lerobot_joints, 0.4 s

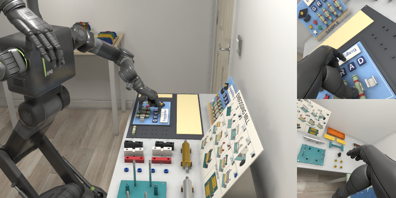R joints 114 58 -52 82 -102 115 -161, 425 -408 526, -1 0 -100, 100 0 -1, 96, tips 15 -12 123, 21 106 124, 4 106 125, -13 107 122, -28 104 102. L joints 32 54 -51 126 20 -90 79, 408 255 37, 0 0 -100, -92 -38 0, 52, tips 15 -1 124, 14 -92 125, 6 -44 74, -10 -40 66, -21 -39 59. Torso joints 326. Base. Camera 1080 -1048 818, -42 80 -44, 89 45 -2
{"right_j1.pos": 114.1, "right_j2.pos": 58.2, "right_j3.pos": -51.6, "right_j4.pos": 82.2, "right_j5.pos": -101.7, "right_j6.pos": 115.1, "right_j7.pos": -161.1, "right_grip.pos": 100, "right_thumb_x.pos": 15.0, "right_thumb_y.pos": -12.0, "right_thumb_z.pos": 123.1, "right_index_x.pos": 21.1, "right_index_y.pos": 105.6, "right_index_z.pos": 124.2, "right_middle_x.pos": 4.0, "right_middle_y.pos": 106.3, "right_middle_z.pos": 125.3, "right_ring_x.pos": -12.5, "right_ring_y.pos": 106.7, "right_ring_z.pos": 121.6, "right_little_x.pos": -28.1, "right_little_y.pos": 104.4, "right_little_z.pos": 102.2, "left_j1.pos": 31.7, "left_j2.pos": 53.5, "left_j3.pos": -51.1, "left_j4.pos": 125.5, "left_j5.pos": 20.3, "left_j6.pos": -89.8, "left_j7.pos": 78.7, "left_grip.pos": 54, "left_thumb_x.pos": 14.8, "left_thumb_y.pos": -1.1, "left_thumb_z.pos": 124.4, "left_index_x.pos": 14.4, "left_index_y.pos": -92.3, "left_index_z.pos": 125.3, "left_middle_x.pos": 6.3, "left_middle_y.pos": -43.8, "left_middle_z.pos": 74.1, "left_ring_x.pos": -9.6, "left_ring_y.pos": -40.4, "left_ring_z.pos": 66.3, "left_little_x.pos": -21.2, "left_little_y.pos": -38.7, "left_little_z.pos": 59.0, "t1.pos": 326.3, "forward.pos": 0.0, "left.pos": 0.0, "turn_left.pos": 0.0}

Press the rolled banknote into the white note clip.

{"right_j1.pos": 114.1, "right_j2.pos": 58.2, "right_j3.pos": -51.6, "right_j4.pos": 82.2, "right_j5.pos": -101.7, "right_j6.pos": 115.1, "right_j7.pos": -161.1, "right_grip.pos": 100, "right_thumb_x.pos": 14.9, "right_thumb_y.pos": -12.0, "right_thumb_z.pos": 123.1, "right_index_x.pos": 21.1, "right_index_y.pos": 105.6, "right_index_z.pos": 124.3, "right_middle_x.pos": 3.9, "right_middle_y.pos": 106.3, "right_middle_z.pos": 125.3, "right_ring_x.pos": -12.6, "right_ring_y.pos": 106.7, "right_ring_z.pos": 121.6, "right_little_x.pos": -28.2, "right_little_y.pos": 104.3, "right_little_z.pos": 102.2, "left_j1.pos": 31.4, "left_j2.pos": 53.0, "left_j3.pos": -51.2, "left_j4.pos": 122.3, "left_j5.pos": 19.7, "left_j6.pos": -86.9, "left_j7.pos": 77.7, "left_grip.pos": 54, "left_thumb_x.pos": 14.9, "left_thumb_y.pos": -0.7, "left_thumb_z.pos": 124.4, "left_index_x.pos": 14.4, "left_index_y.pos": -92.1, "left_index_z.pos": 125.3, "left_middle_x.pos": 6.3, "left_middle_y.pos": -43.4, "left_middle_z.pos": 73.4, "left_ring_x.pos": -9.7, "left_ring_y.pos": -40.1, "left_ring_z.pos": 66.2, "left_little_x.pos": -21.2, "left_little_y.pos": -38.6, "left_little_z.pos": 58.9, "t1.pos": 326.3, "forward.pos": 0.0, "left.pos": 0.0, "turn_left.pos": 0.0}
